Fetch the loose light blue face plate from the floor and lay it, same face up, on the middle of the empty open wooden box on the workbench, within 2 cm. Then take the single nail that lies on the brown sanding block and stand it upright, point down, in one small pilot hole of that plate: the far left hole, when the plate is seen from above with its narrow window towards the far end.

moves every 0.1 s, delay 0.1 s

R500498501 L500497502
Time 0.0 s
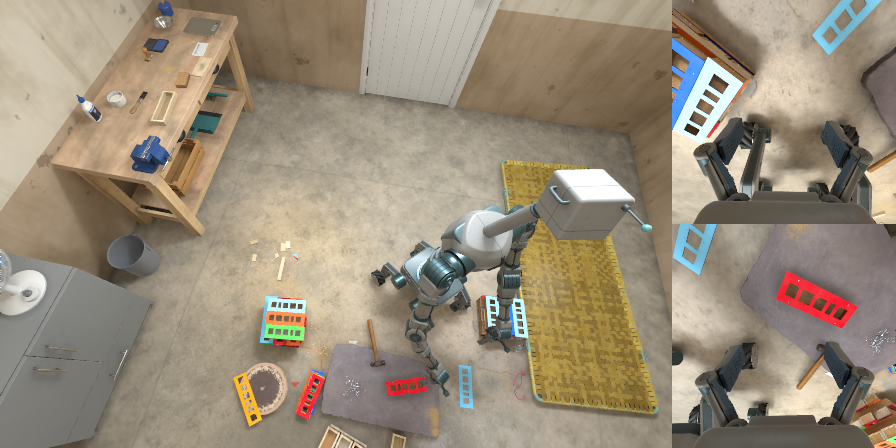C565 R633999252499600500416499446096e597898301 L723999303500600500415500447096e716897360

B501500497
B502501490
B504502481
B506503471
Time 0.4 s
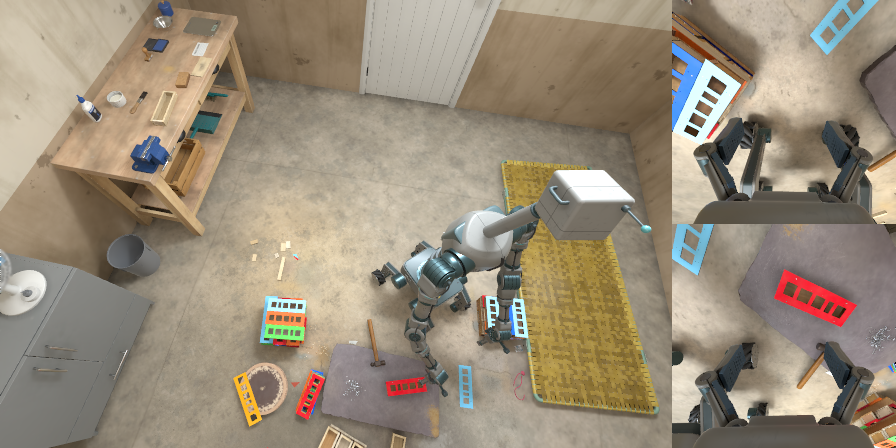C565 R629999253499600500414499449096e595898302 L721999301500600500414500449096e716897358

B508504462
B510505454
B511505446
B513505439
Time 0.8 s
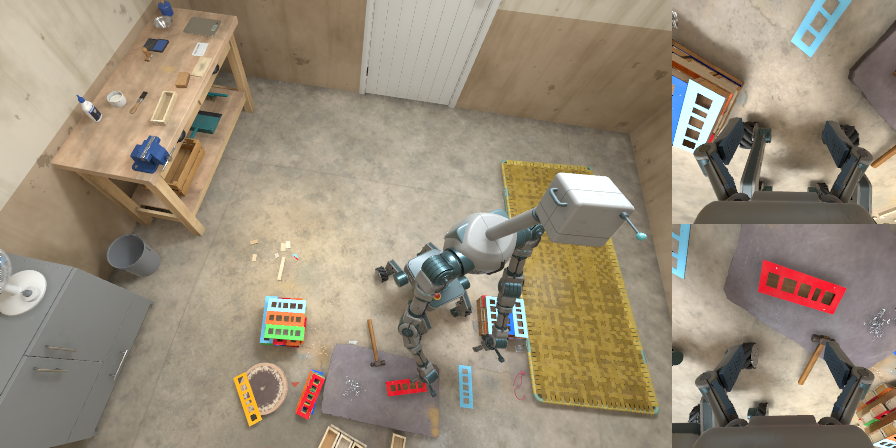C565 R615999254499600501408499461096e587898308 L712999289500600500408500462096e714897347

B514506433
B515507428
B516507425
B517507422
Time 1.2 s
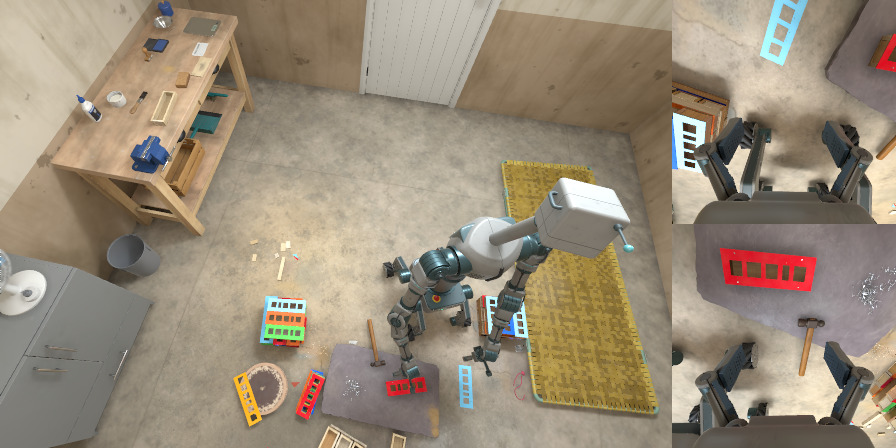C565 R591999261499600501402499482096e576898319 L694999273500600500402500483096e709897329

B517507421
B517507421
B517507422
B516507425
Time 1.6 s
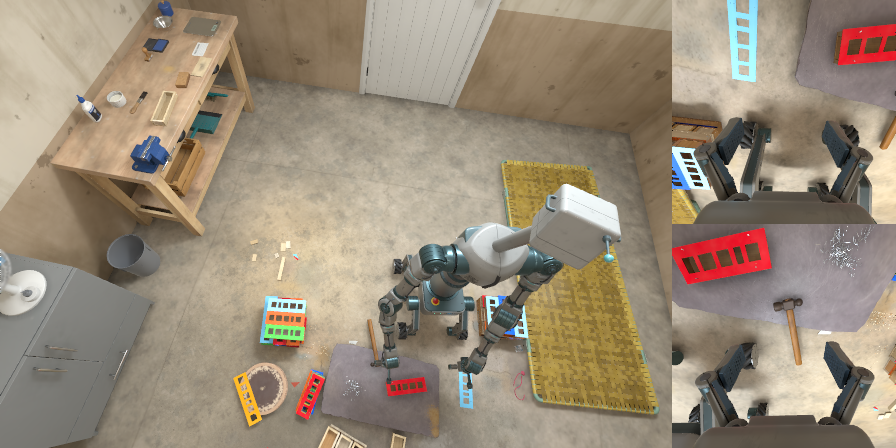C565 R568999274499600501400499507096e567898334 L671999261500600500400500507096e699897311

B515506429
B514506433
B513506439
B511505446
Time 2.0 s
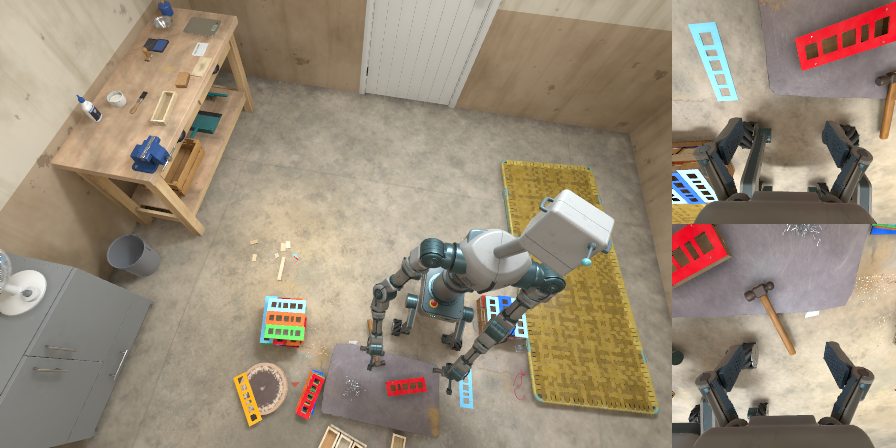C565 R551999289500600501404500527096e563898348 L649999255500600500404500528096e687897299

B510504454
B508504462
B506503471
B504502480
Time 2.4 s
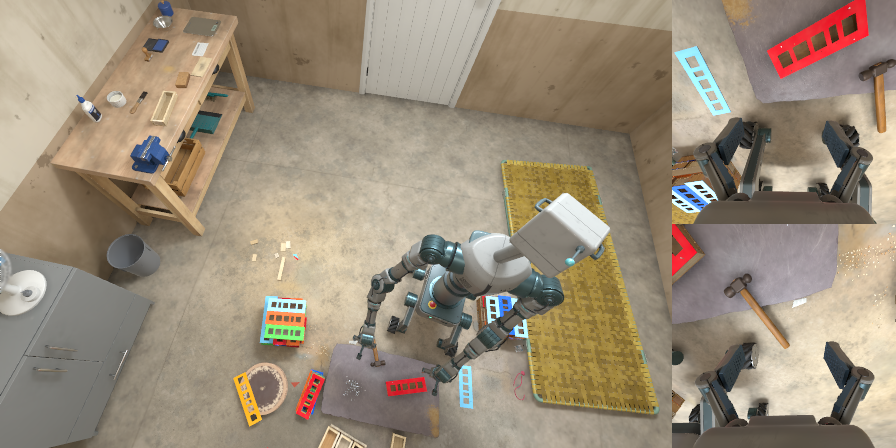C565 R543999299500600501408499539096e562898356 L636999254500600500408500539096e679897293

B502501490
hold
hold
hold
R501500501 L501499502e498500499
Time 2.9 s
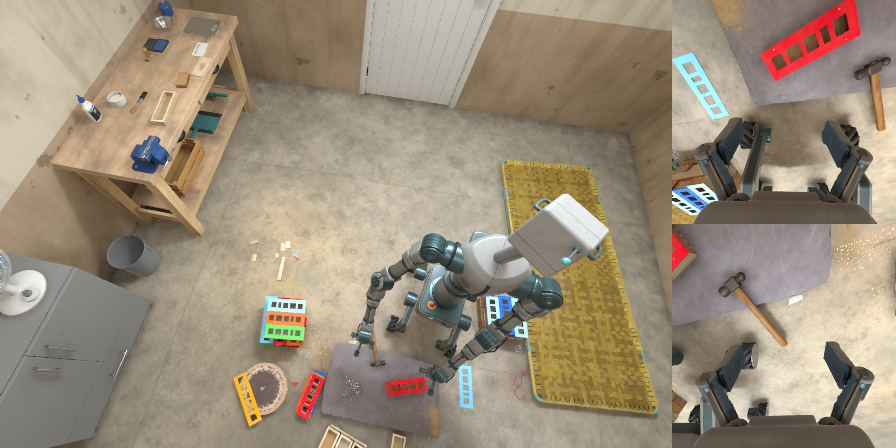C565 R542999301500600501408499540096e562898358 L634999254500600500409500541096e678897292

R501505502e503508498 L502504503e500507500
R502511502e503516500 L503511503e502516502
R502516503501500500500e502522501 L502517502501500500500e503524502
R501520502e502525500 L501520502e502526501
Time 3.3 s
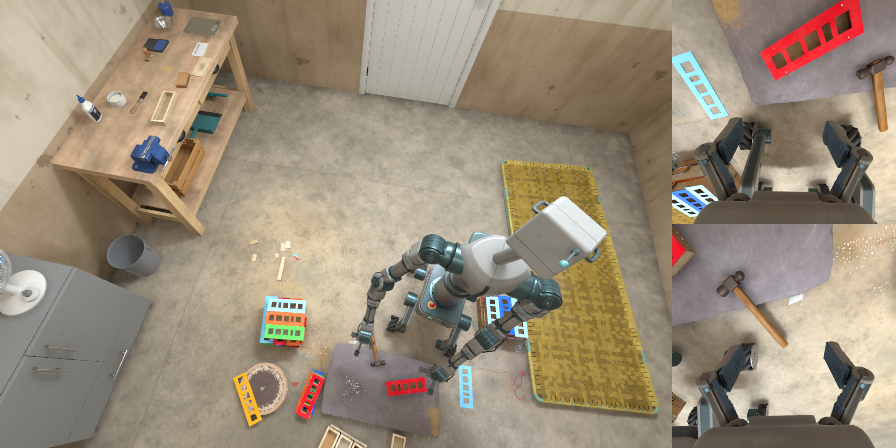C565 R543999301500600501408499540096e563904358 L635999255500600500409500541096e679904293

R501524502e504525496 L501524502e495522497
R501523501500500500500e503524496 L501523502500500500500e495520497
R501520502e500523499 L501519502e502526501
R501518501e499523501 L502518501e506528503
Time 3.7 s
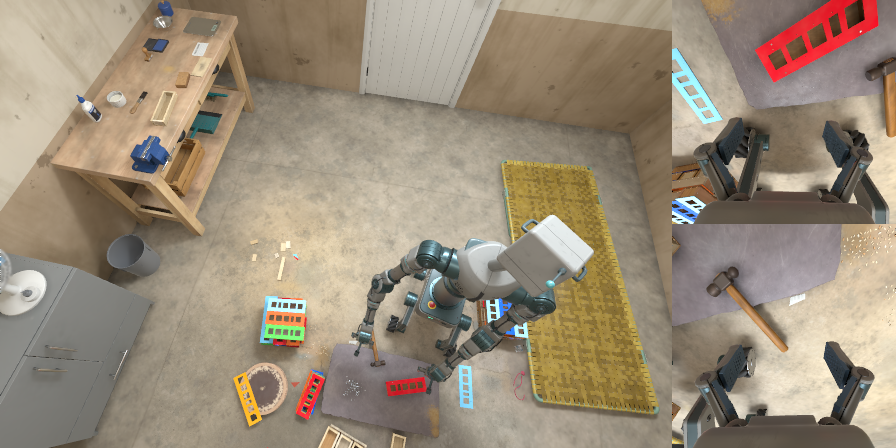C565 R543999303501600503408499540096e564915358 L635999256500600501409500541096e680915293

R500518501e499523501 L501518501e504527502
R500517501e499523501 L501517501e504527502
R500517501e499522500 L501518501e503525502
R501517500e499522500 L501518501500500500500e502524501
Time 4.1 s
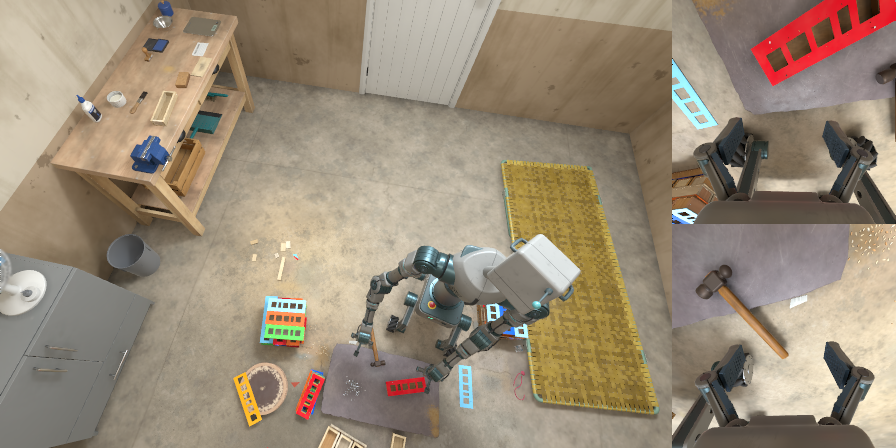C565 R543999303500600503408499540096e563925360 L636999256500600501409500541096e683927295

R500518500500500500500e499522500 L501518501e502525501
R500518500e499523500 L501518500e502525501
R500518501e499523500 L501518500e501525501
R501517500e499522501 L500517500e501524501
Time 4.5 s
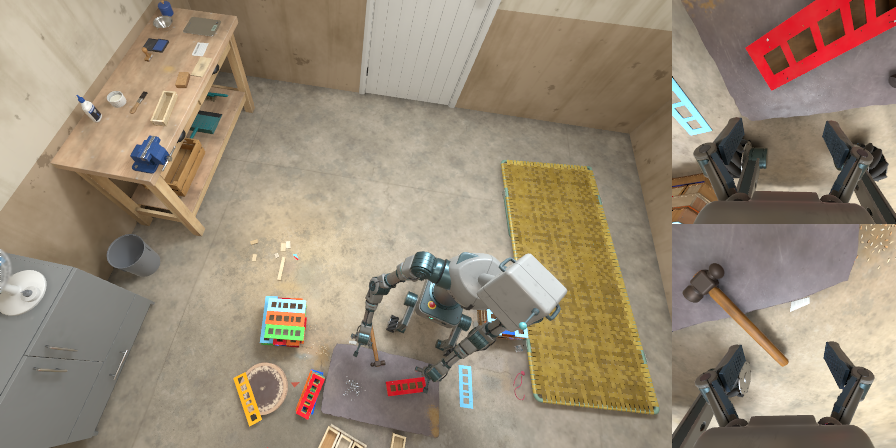C565 R543999303501600503408499540096e562935361 L636999256501600502409500541096e684939297

R501516500e499522501 L500516500e501524501
R500516499e500522500 L500516499e501524501
R499517499e500523499 L500517499499500500500e500523501
R499517498e500522499 L499517498e499523500
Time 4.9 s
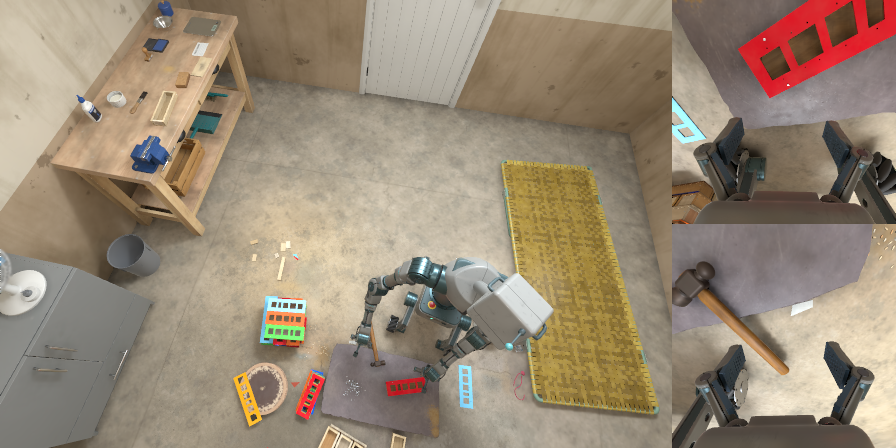C565 R543999303501600503408499540096e562945362 L636999256501600502409500541096e686950298

R499515497499500501500e499522501 L498515497e499523501
R499511497499500501500e498521504 L499511497499500501500e502524504
R499505497e500516502 L499506497e501517504
R498500497499500500500 L499501497
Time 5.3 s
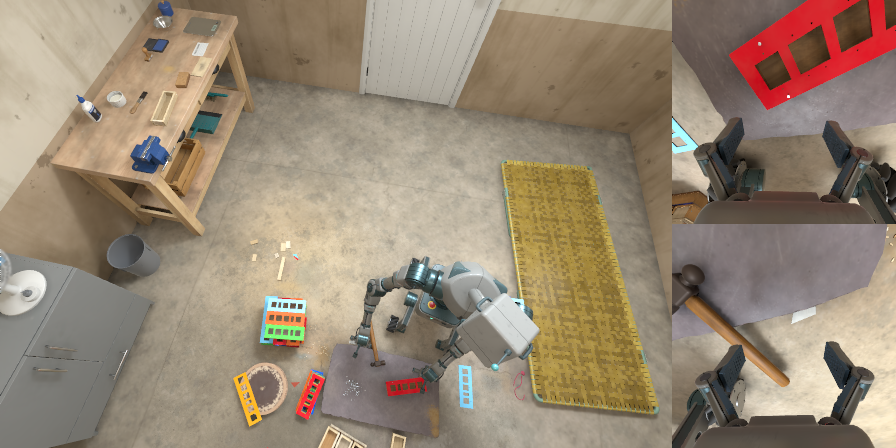C565 R543999302500600502408499540096e561953364 L635999255500600501409500541096e687960300

R499497498 L499497498499500500500
hold
hold
R501500501
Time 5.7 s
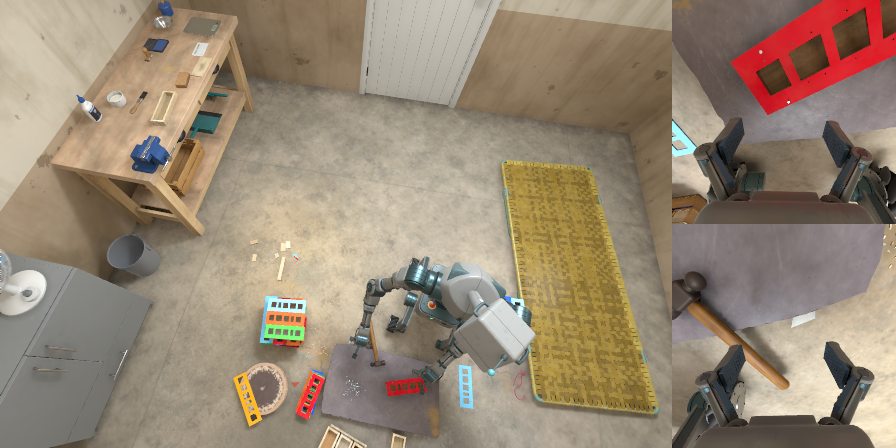C565 R542999301500600501408500540096e561953363 L635999254500600500409500541096e686960300

L502500501
L514499498500498500500
L530499494500496500500
L545499490500494500500
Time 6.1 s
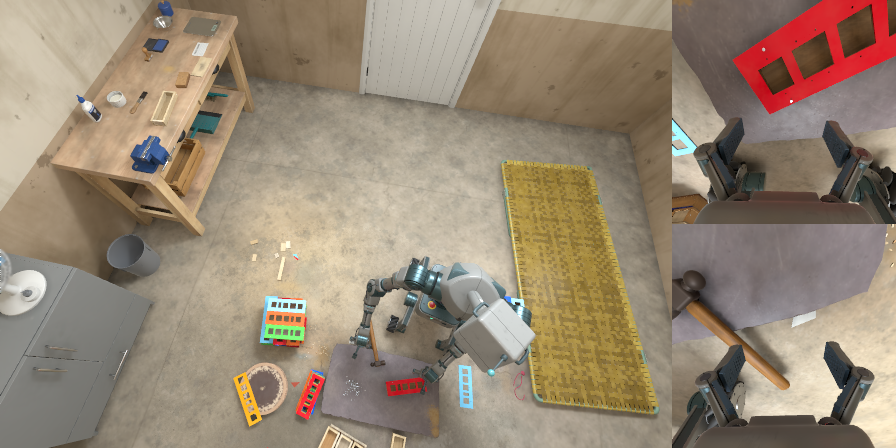C565 R542999301500600501408500540096e561953363 L639999253500600500408500539096e691961301

L555500488500492500500
L560500487500491500500
L561499486500491500500
L560499486500492500500
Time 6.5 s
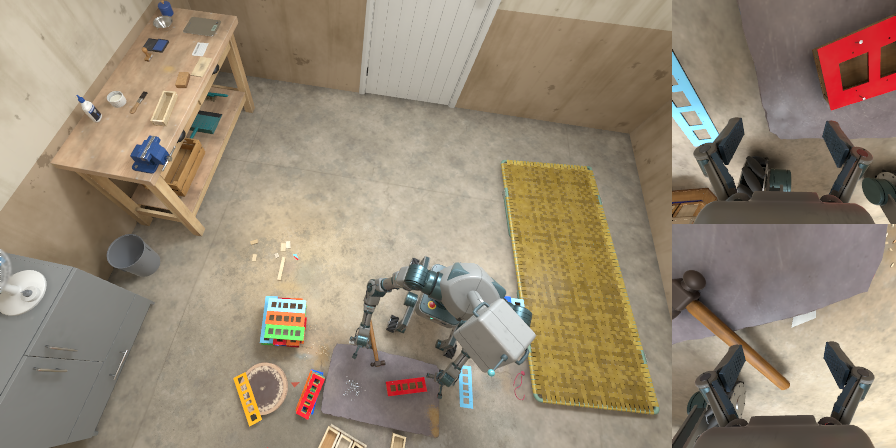C565 R542999301500600501408500540096e561953363 L663999248500600500404500527096e707962305

L560499487500492500500
L560499487500491500500
L560500487500492500500
L556509488500495500500
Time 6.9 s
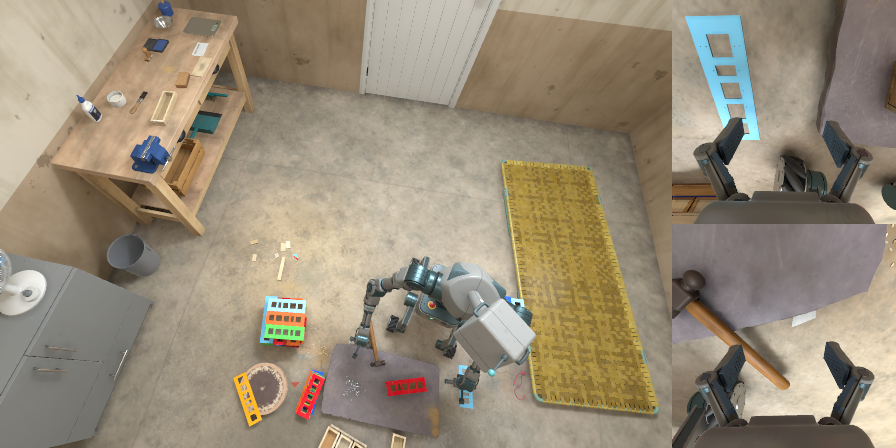C565 R542999301500600501408500540096e561953363 L690999242500600500401500514096e721961305

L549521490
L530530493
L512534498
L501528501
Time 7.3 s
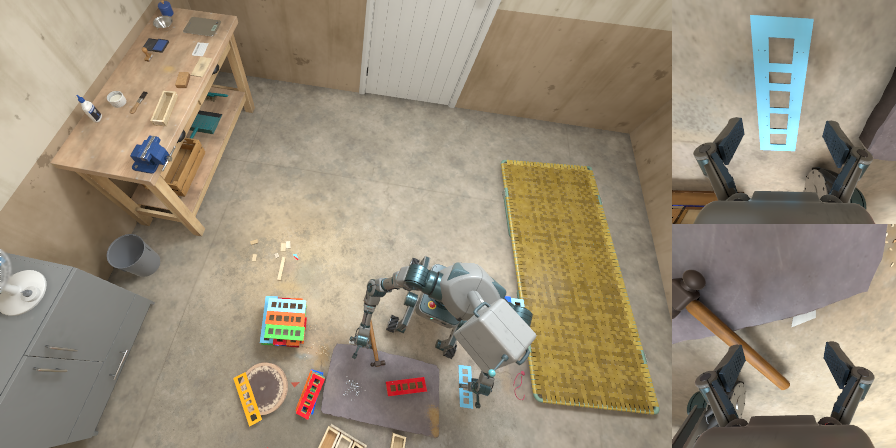C565 R542999301500600501408500540096e561953363 L707999238499600501401499511096e721960295

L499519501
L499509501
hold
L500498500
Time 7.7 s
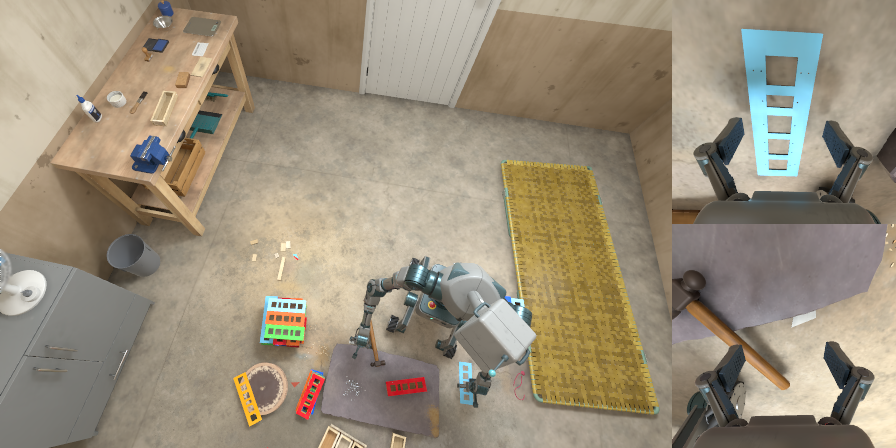C565 R542999301500600501408500540096e561953363 L707999238500600500401500511096e717959289

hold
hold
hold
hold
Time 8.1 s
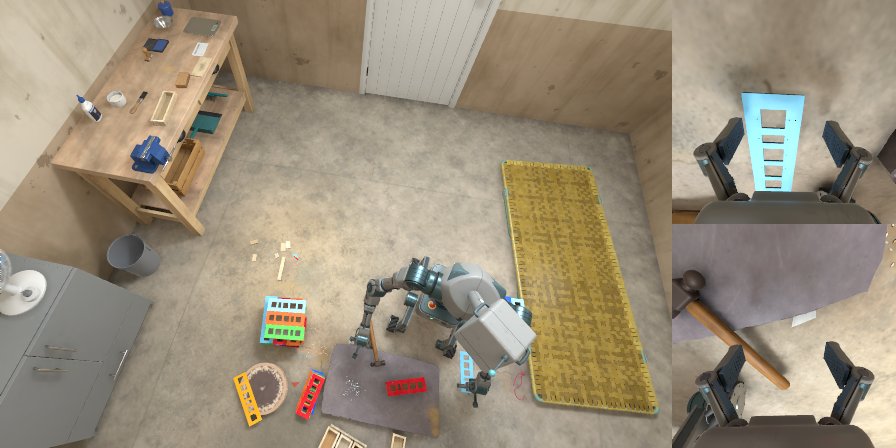C565 R542999301500600501408500540096e561953363 L707999238500600500401500511096e717959289

L501499506
L504500512
L506501517
L507501519
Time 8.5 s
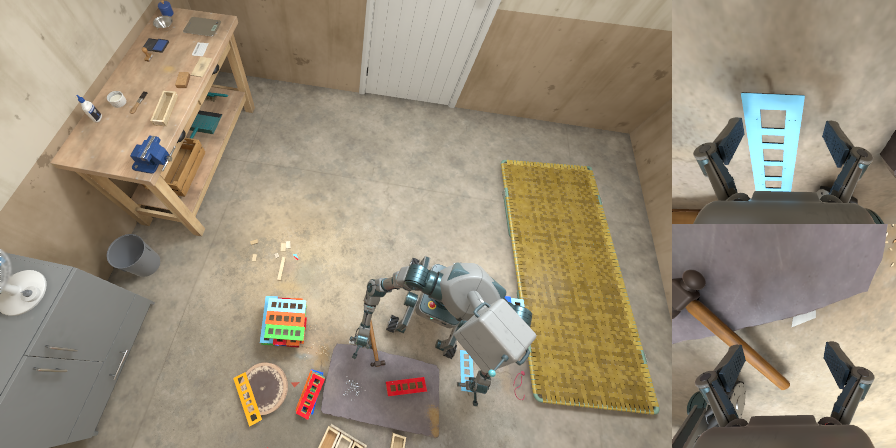C565 R542999301500600501408500540096e561953363 L708999241500600500401500512096e719960294

L507502520
L507502520
L506503518
L505505514
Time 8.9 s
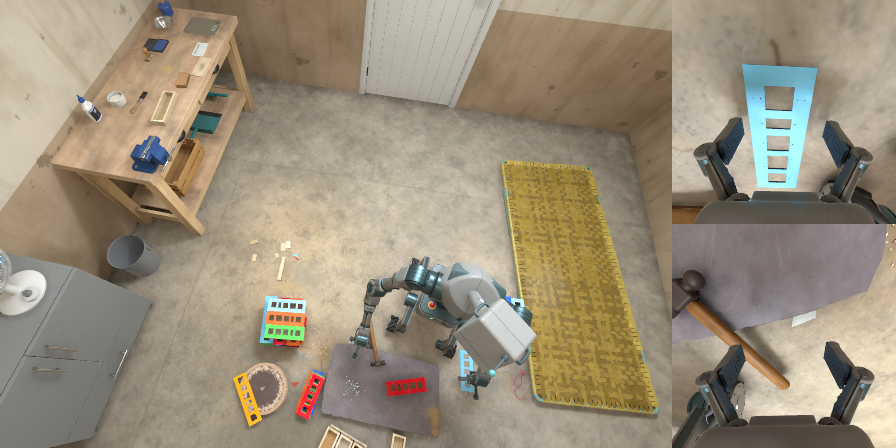C565 R542999301500600501408500540096e561953363 L711999250500600500401500511096e722960301

L502507507
L500507503
L500504501
hold
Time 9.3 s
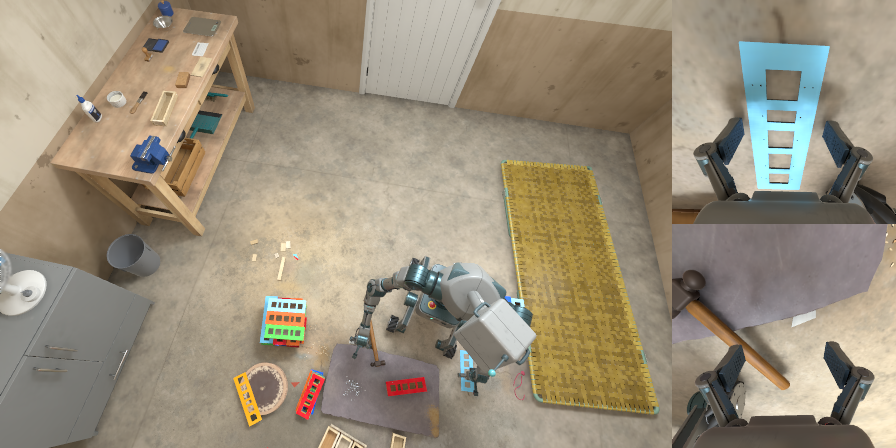C565 R542999301500600501408500540096e561953363 L712999253500600500401500511096e720960299

L500499500
hold
hold
L500498500500500500474
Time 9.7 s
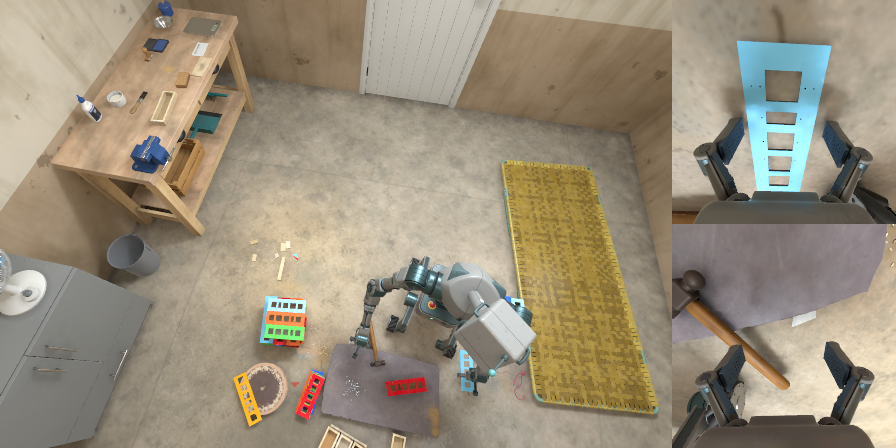C565 R542999301500600501408500540096e561953363 L712999253500600500401500511096e720960298

hold
hold
hold
hold
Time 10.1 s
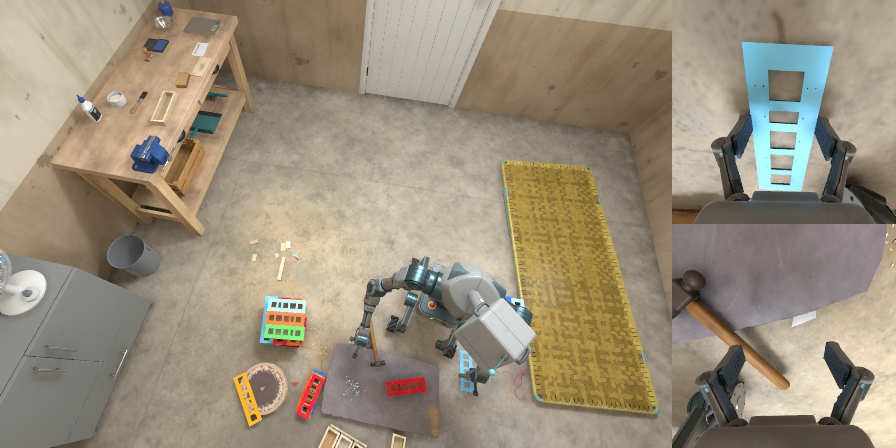C565 R542999301500600501408500540096e561953363 L712999252501600500401501511074e720960299

hold
hold
L500499500500500500495
hold
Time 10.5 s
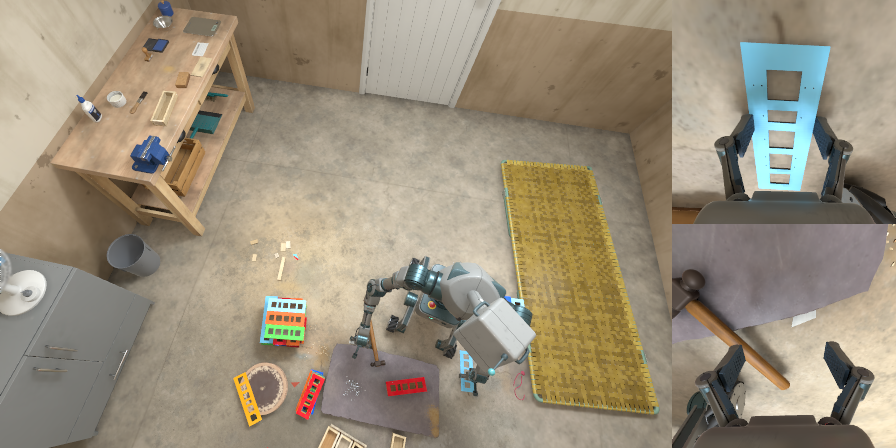C565 R542999301500600501408500540096e561953363 L712999252502600500401502511074e720961300

hold
hold
L500499500500500500500
hold
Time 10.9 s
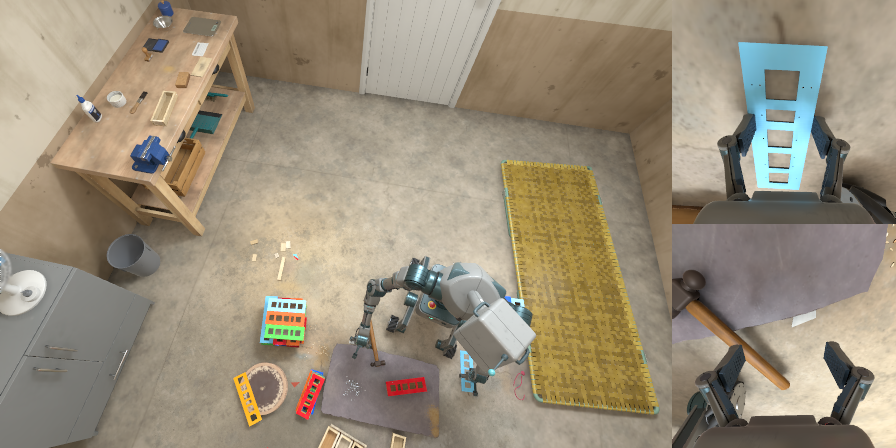C565 R542999301500600501408500540096e561953363 L712999252503600500401503511071e720961300

hold
hold
hold
L500499500
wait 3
L500499500500500500526
hold
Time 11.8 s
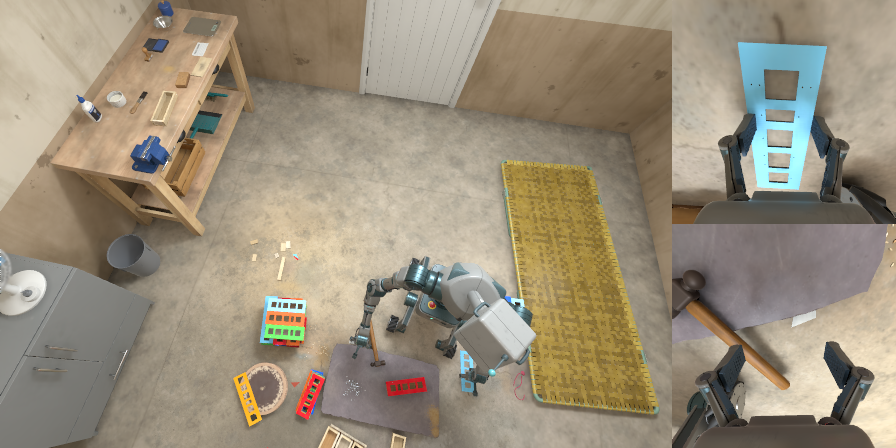C565 R542999301500600501408500540096e561953363 L712999252503600500401503511070e720961300

hold
hold
hold
hold
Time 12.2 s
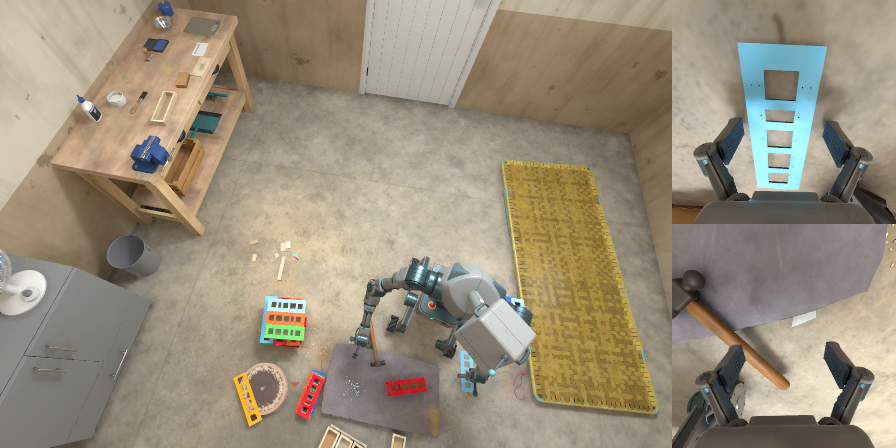C565 R542999301500600501408500540096e561953363 L712999252503600500401503511096e720961300

L500499501500500501500
L501502502500500502500
L503504502500500503500
L502503501
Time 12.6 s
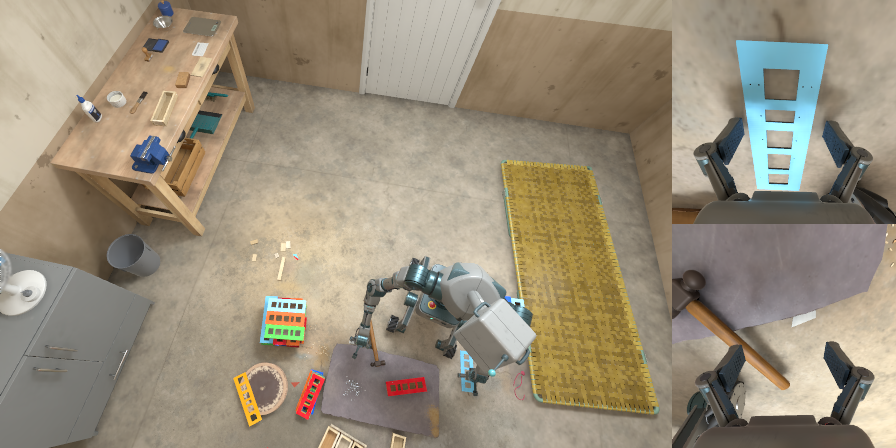C565 R542999301500600501408500540096e561953363 L713999253500600500401500512096e720960298

hold
hold
L499498501500500500474
hold
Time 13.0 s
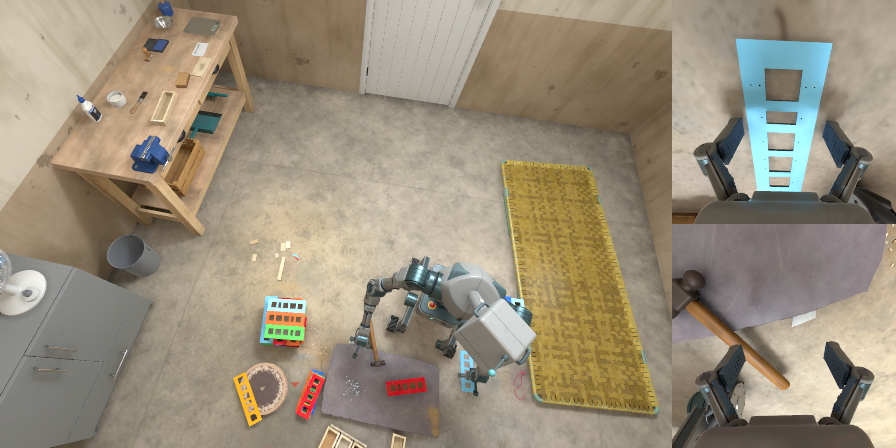C565 R542999301500600501408500540096e561953363 L713999253500600500401500512094e720960298

hold
hold
L501502500
hold
hold
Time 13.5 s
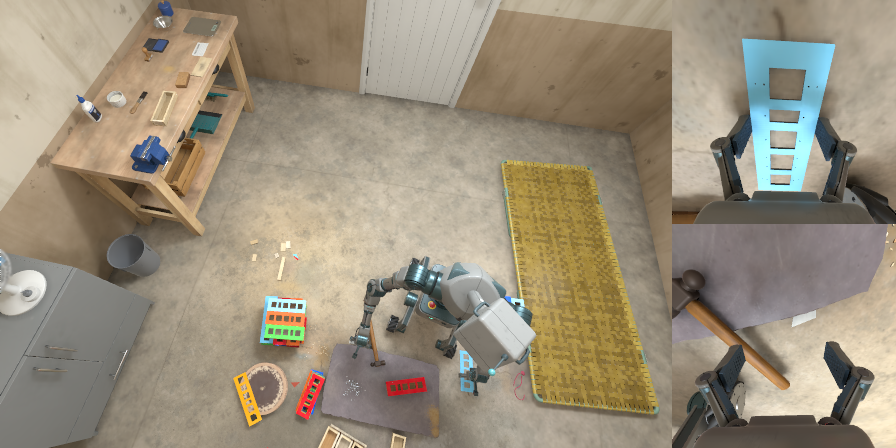C565 R542999301500600501408500540096e561953363 L713999253499600500401500512079e721960299

R506484498 L504488495
R512469496 L507472491
R517457494499500501500 L505455491
R521451493 L503445495
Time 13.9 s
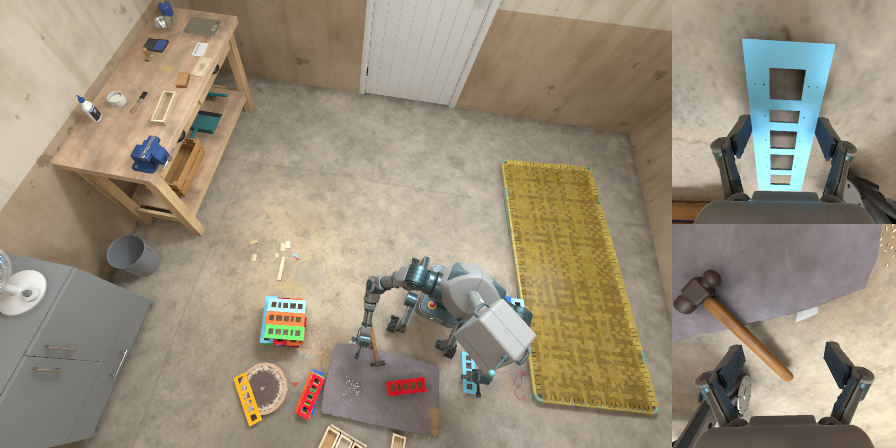C565 R547999299499600500408499540096e560952369 L714999250500600500401500512079e729959307

R523448493 L502441498
R523447493 L501441499
R523447492 L500441499
R523447492 L500440499
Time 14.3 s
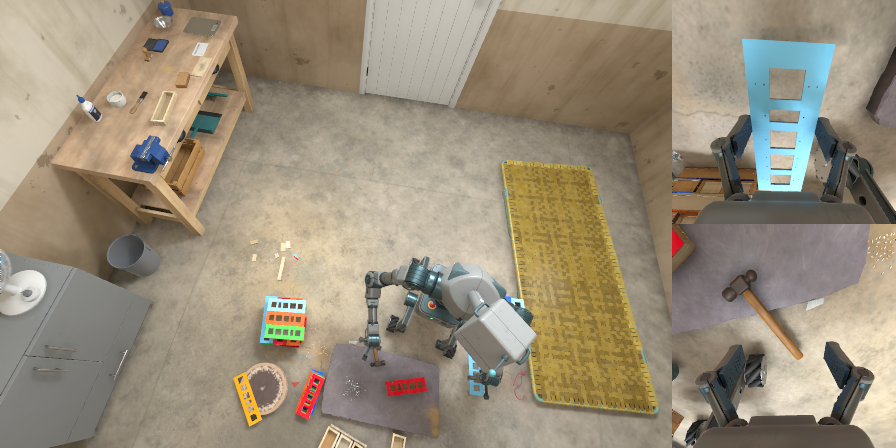C565 R557999295499600500409499540096e558950374 L715999249500600499401500512079e740955318

R523447492 L500440500
R523447492 L500440500
R523447492 L500440500
R523447492e497502479 L500440500
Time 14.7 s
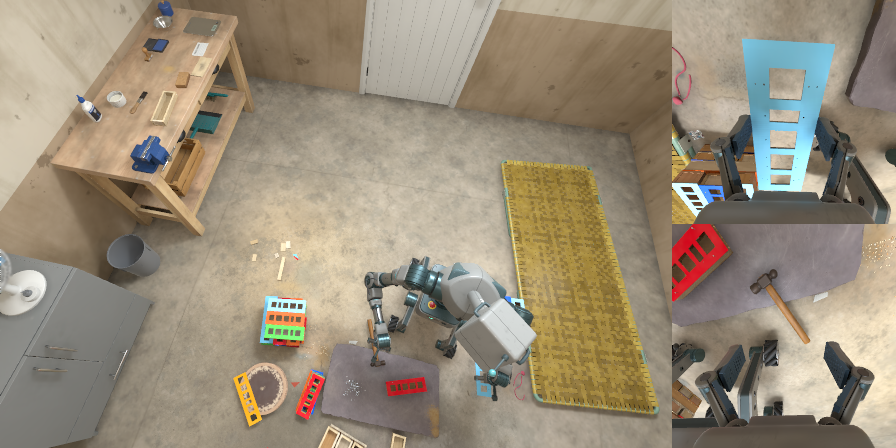C565 R567996292499600500409499541096e558951371 L715999249499600499401500512079e748950322

R524447492e483494473 L500440500
R523448492e472486467 L495441500
R520455493e473485467 L478450500501499500500
R516463495500499499500e478486469 L461460500501498500500e487511471
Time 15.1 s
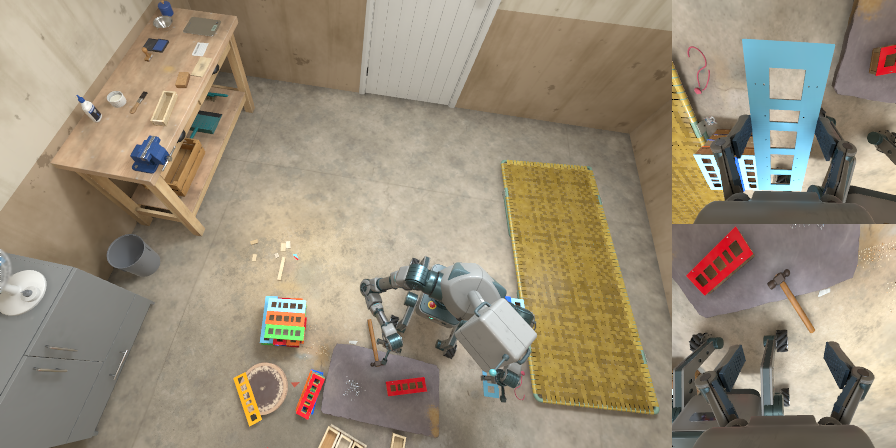C565 R577975288498600499409499541096e549946358 L711993249499600499401500511079e750949319

R511472496e481486475 L451466500501495500500e491508457
R508481498501500499500e484486481 L447468499500491500500e493503447
R504489500e491491489 L446469499500488501500e491499439
Re497497496 L447469499501488502500e494489428
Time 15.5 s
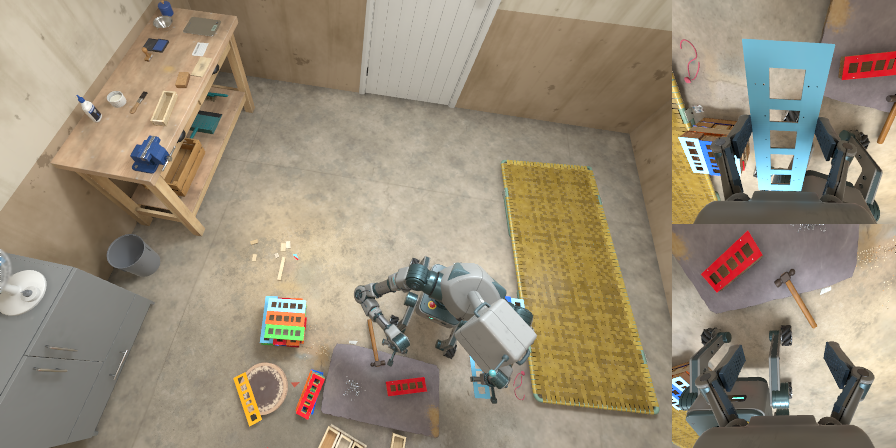C565 R580966287499600500409499540096e542941351 L688979249501600499400501499079e747951297

L453472500501489502500e494481426
L460475500501490501500e489479435
L467479501501492501500e485482449
L474483500501494501500e485485462
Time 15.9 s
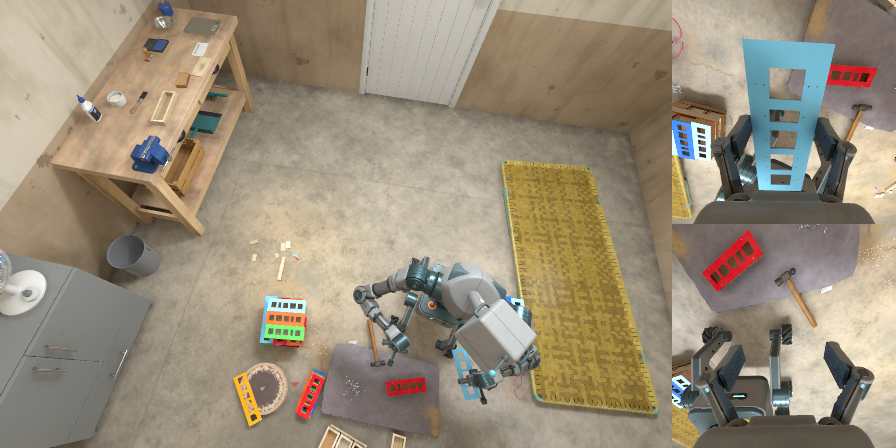C565 R580966287499600500409499540096e542941351 L671969249501600499401501484079e742943269

L485490500e491492479
L495495501501499501500e497497493
hold
hold
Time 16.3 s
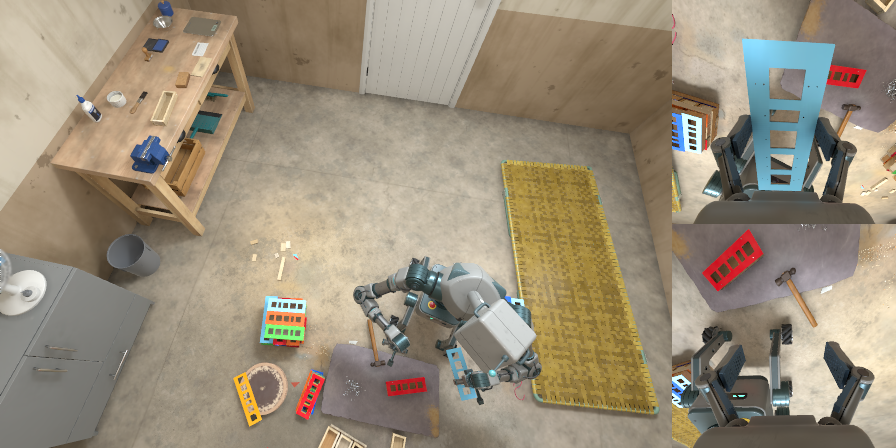C565 R580966287499600500409499540096e542941351 L667967249500600500402500481079e740941264

hold
R501499500
hold
L500497501
hold
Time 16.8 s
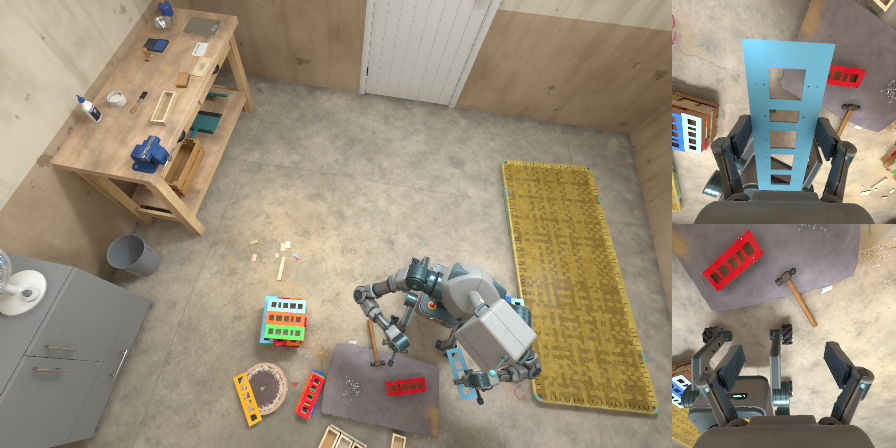C565 R580967287499600500409499540096e542941351 L667966249500600500402500481079e740941264

hold
hold
R500497501 L500497500
R500495500 L500495500
R500491499499500500500e501493499 L500491500499500501500e500492500
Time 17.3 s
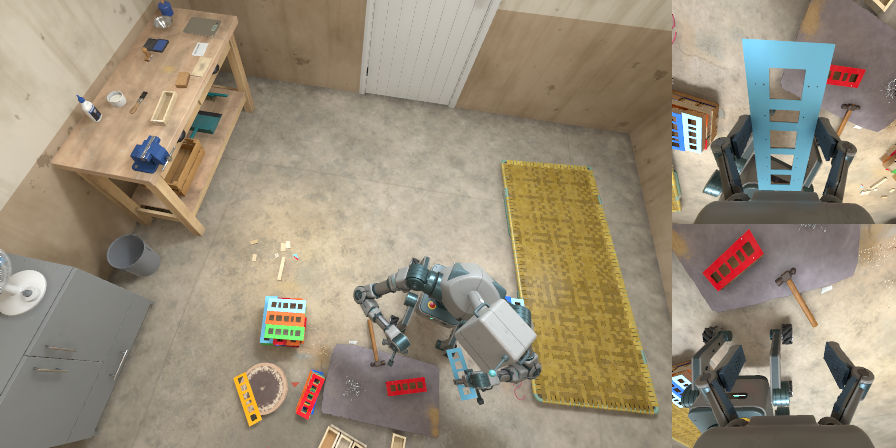C565 R580966287499600500409499540096e542941350 L667966249500600500402500481079e739941264

R500487499e502488501 L500487500e500487501
R500484501e502485501 L500484500e499485502
R500483501500500500500e503483501 L500483500e498484503
R500480500e503480501 L500480500e498481504
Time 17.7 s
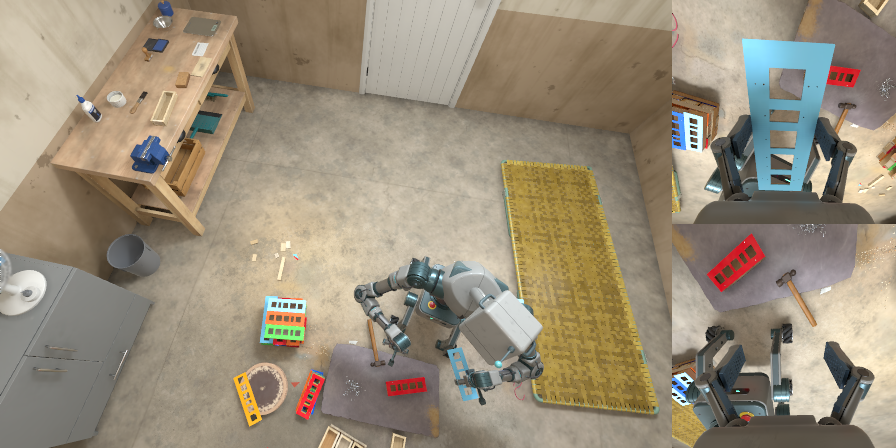C565 R580959286499600499408500540096e543934351 L667959248499600499402499481079e739934265

R500476500e503478500 L500476501499500500500e498479504
R501474500499500500500e503477499 L500474501e497479503
R500473500e502477499 L500473501e497478502
R500477501e503477500 L500476500e498478503
